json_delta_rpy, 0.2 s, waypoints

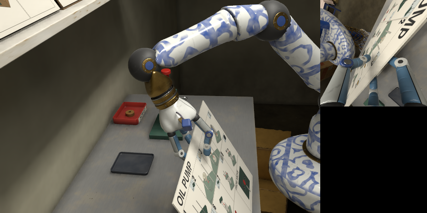R 368 329 231, -45 -7 -89, 88 16 -45, 21, tips 0 -17 147, 17 10 147, -16 9 147. Base. Camera 150 971 721, 39 -80 -47, -91 -40 -8

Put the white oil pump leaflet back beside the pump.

{"arm": {"position": {"x": 0.5, "y": 0.4, "z": 0.2}, "rotation": {"roll": 0.0, "pitch": -0.2, "yaw": 0.0}, "grip": 0.08, "thumb": {"thumb_x": 0.0, "thumb_y": 6.0, "thumb_z": 0.0}, "index": {"index_x": -4.5, "index_y": -2.5, "index_z": 0.0}, "middle": {"middle_x": 5.0, "middle_y": -3.0, "middle_z": 0.0}}, "base": {"forward": 0.0, "left": 0.1, "turn_left": 0.0}}
